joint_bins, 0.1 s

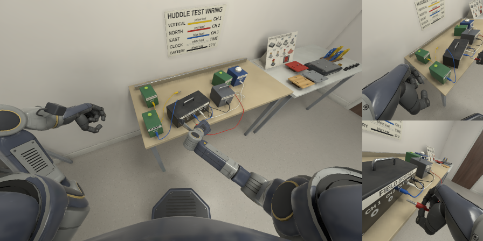R joints 36 21 -85 89 -34 -82 110, 513 -118 58, 44 6 -90, 60 -76 24, 1, tips 19 35 106, 19 57 108, 6 45 62, -10 43 56, -22 42 50. L joints 70 39 -30 123 65 -114 16, 373 299 307, 0 -34 -94, -100 0 0, 9, tips 18 -30 106, 18 -64 108, 6 -43 74, -10 -40 66, -22 -39 60. Torso joints 668. Base. Camera 106 0 699, 58 -1 -81, -2 -100 0

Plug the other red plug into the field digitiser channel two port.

121 129 131 125 127 123 133 0 127 125 130 127 131 130 128 128 128 128 128 128 128 129 128 128 128 128 128 128 128 128 24 128 128 128 128 128 128 128 128 128 128 128 128 128 128 128 128 128 128 128
